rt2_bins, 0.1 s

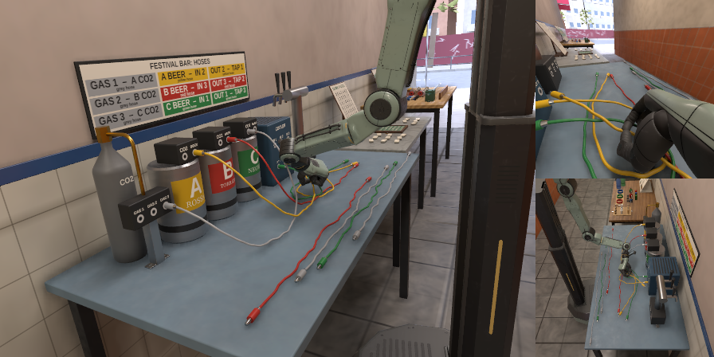R 440 -279 829, 32 -44 -84, -81 -59 0, 0, tips 22 49 127, 25 62 130, 8 54 76, -14 52 67. Base. Camera 130 1064 1309, 32 -90 -31, -95 -31 -9

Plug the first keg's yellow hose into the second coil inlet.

0 127 128 133 128 128 128 254 128 128 128 128 128 128 128 128 128 128 128 128 128 128 128
